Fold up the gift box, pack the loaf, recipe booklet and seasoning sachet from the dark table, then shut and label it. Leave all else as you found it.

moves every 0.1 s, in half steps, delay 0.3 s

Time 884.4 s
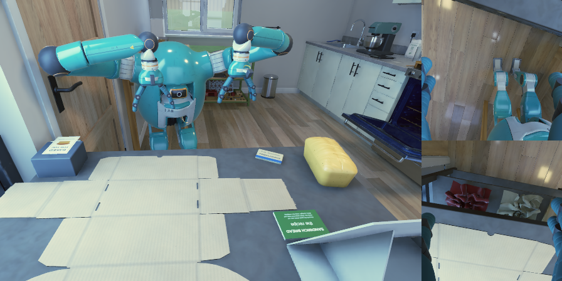C530 R446580458501600500594499534126t500425646i512574647m488574647e376536436 L529572465501600500406500467126t500575645i512426647m488426647e580526519

hold
R500494500 L500494500
R500480500498500499500e505498498 L500478500498500499500e503506492
R500462500e506488500 L499460502e502500490
R500448500498500499500e504474506 L499448502498500499500e498484493
R499442502498500499500e504466508 L499442502e494476493
R499448502e502462511 L499446502498500499500e492472499
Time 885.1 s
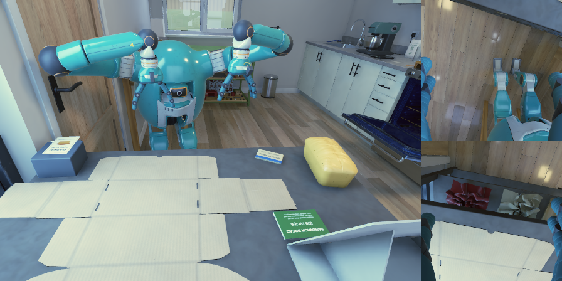C530 R446575458501600498594499534126t500425646i512574647m488574647e376534436 L529567465501600498406500467126t500575645i512426647m488426647e580526517

R501460503e500466513 L499458502e492472504
R500458500e498462516 L500456500e489466507
R500458500e495460519 L500458500e488464509
R499466502e494466521 L500468500e488470509
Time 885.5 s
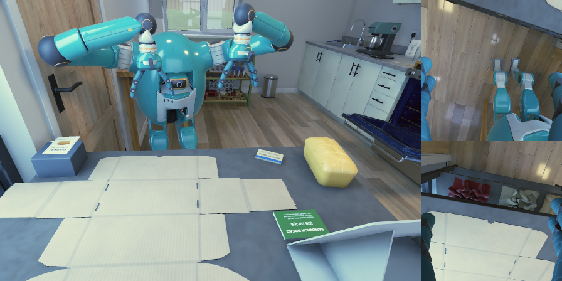C530 R446564458502600498594499534126t500425646i512574647m488574647e377527438 L529555465501600497406500467126t500575645i512426647m488426647e579520517

R500472500e496474522 L501474498e486476510
R501484498502500501500e495482526 L501486496502500501500e483482511
R501502496504500501500e499500515 L501504496504500501500e489500502
L501512496504500501500
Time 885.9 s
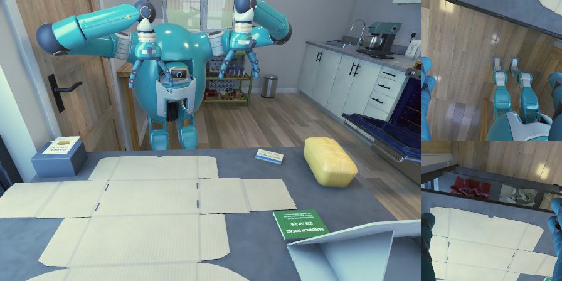C530 R446555458501600498594499534126t500425646i512574647m488574647e376519443 L529547465501600497406500467126t500575645i512426647m488426647e576513519

R501508498
hold
hold
E498502
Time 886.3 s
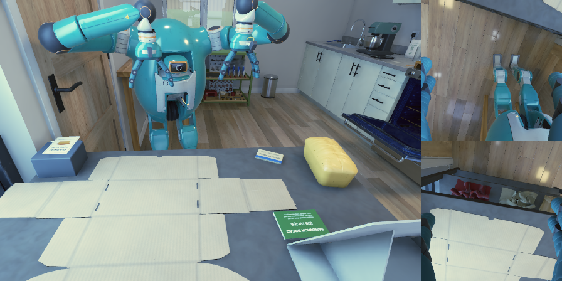C530 R446556457500600500594500534126t500425646i512574647m488574647e376520444 L529549465500600500406500467126t500575645i512426647m488426647e575514519

E481514
E453535
E424556
E412566
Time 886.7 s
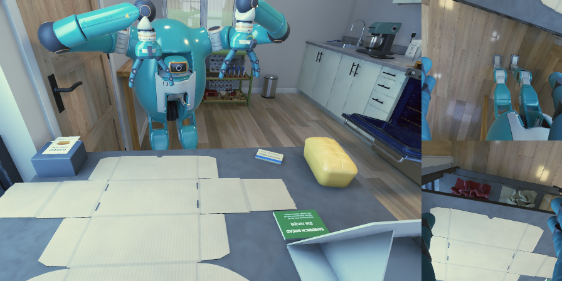C530 R446556458501600499594500534126t500425646i512574647m488574647e376519444 L529548465500600500406500467126t500575645i512426647m488426647e574513519

E422559
E450538
hold
hold
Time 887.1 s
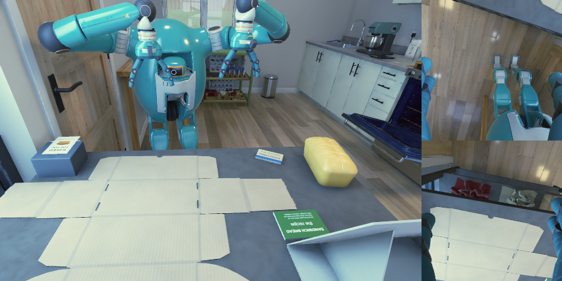C530 R446556458501600499594499534126t500425646i512574647m488574647e376519444 L529548465500600500406500467126t500575645i512426647m488426647e574513519

hold
hold
hold
hold
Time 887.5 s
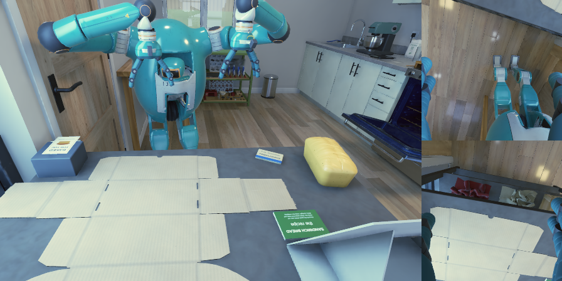C530 R446556457501600499594499534126t500425646i512574647m488574647e376519444 L529548465500600500406500467126t500575645i512426647m488426647e575513519

hold
B504503498
B512508494
B520514489
B527520485
B533524482
B539527480
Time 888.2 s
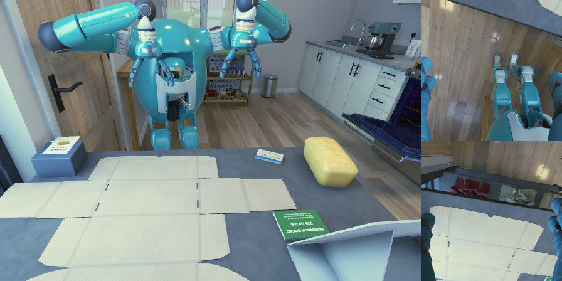C530 R448556455501600499595499532126t500425646i512574647m488574647e378519443 L532548461501600499405501468126t500575645i512426647m488426647e578513514

B543530477
B547533475
B549534474
R502500500 B550534474
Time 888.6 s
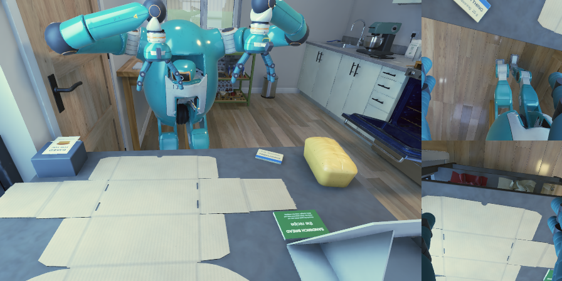C530 R459556443501600499597499526126t500425646i512574647m488574647e388519435 L543548444501600500403500474126t500575645i512426647m488426647e592513495

B549534474
B548533475
B545531476
B541529478
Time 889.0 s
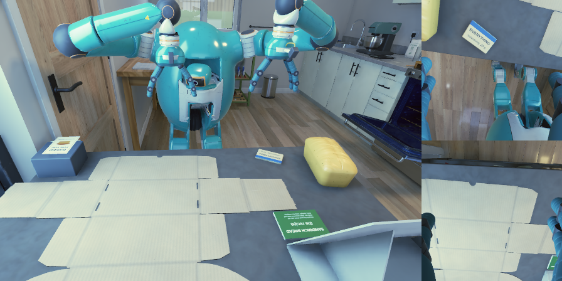C530 R472556427501600499598499518126t500425646i512574647m488574647e400519425 L556548421500600500402500482126t500575645i512426647m488426647e609513468

B535525481
B529521484
B523516488
B516511492
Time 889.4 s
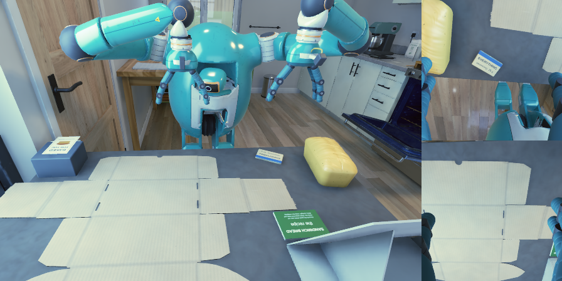C530 R482556412500600499599500512126t500425646i512574647m488574647e410519415 L565548400500600500401500488126t500575645i512426647m488426647e621513444

B508506496
hold
hold
hold
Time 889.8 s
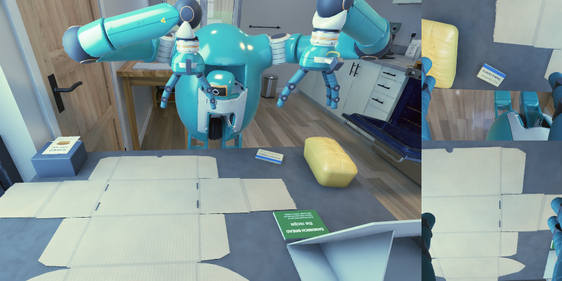C530 R486556406500600499600500509126t500425646i512574647m488574647e414519411 L568548392500600500400500491126t500575645i512426647m488426647e625513434

hold
hold
hold
hold
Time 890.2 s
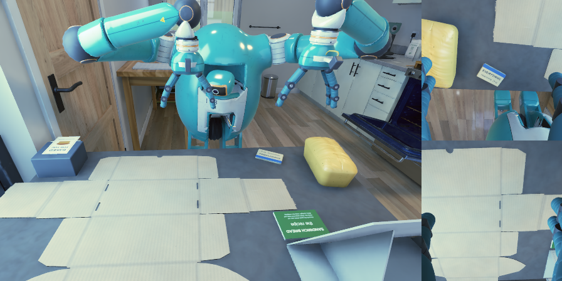C530 R485556407501600499600499509126t500425646i512574647m488574647e414519411 L567548393500600500400500491126t500575645i512426647m488426647e625513434

hold
hold
hold
hold
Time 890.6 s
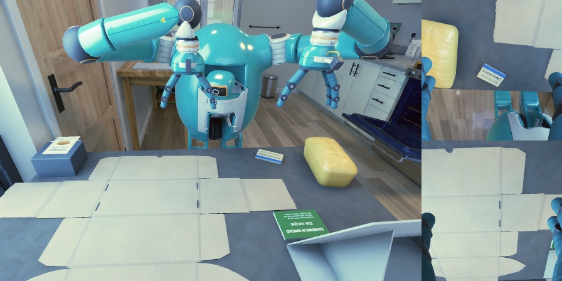C530 R485556406501600499600499509126t500425646i512574647m488574647e414519411 L568548393500600500400500491126t500575645i512426647m488426647e625513434

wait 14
R497502497t500501500i500499500m500499500 L498504501501500508500t500499500i500501500m500501500
R479514482t500509500i500491500m500491500e474490518 L490518508507496544500t500491500i500509500m500509500e543524538
R462524465497500499500t500512500i500488500m500488500e456490531 L482528510513490585500t500488500i500512500m500512500e576554571
R454528459495500498500t500511500i500489500m500489500 L484514502509478599500t500489500i500511500m500511500
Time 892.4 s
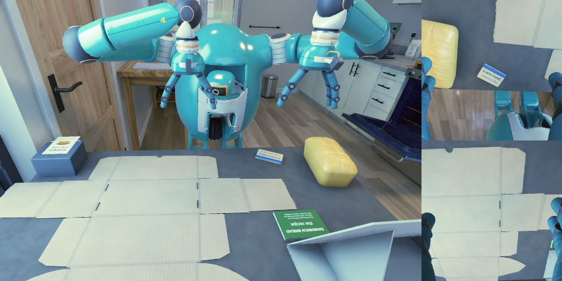C530 R485556406501600499600499509126t500425646i512573647m488573647e413519411 L567548393498600500400498491126t500575645i512426647m488426647e626514435

R454530459497500497500t500508499i500490499m500490499 L485500488504468594500t500492500i500511500m500511500
R451530458497500497500t500506500i500489500m500489500 L486494473503460586500t500493500i500511500m500511500
R451530456495500498500t500506500i500489500m500489500 L490496459505452579500t500494500i500511500m500511500
R452530455t500506500i500488500m500488500 L491506450511446574500t500494500i500511500m500511500
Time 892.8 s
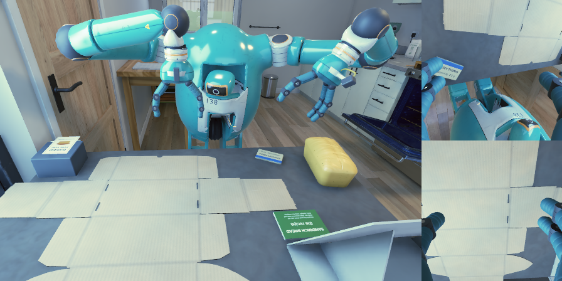C530 R476562398502600497600498509104t500439646i512559647m488559647e404520418 L562551393438578499424439477105t500562646i512440647m488440647e641526451

R453530457496500499500t500507500i500489496m500489496 L490516446518444570500t500494499i500511496m500511496
R453530457495502498500t500508500i500489492m500489492 L485524446529444570500t500493499i500511492m500511492
R451528458t500508500i500494494m500494494 L481528445536444572500t500492499i500509491m500509491
R451530458497500499500t500509497i500495493m500495493 L474528445546446575500t500491497i500505493m500505493
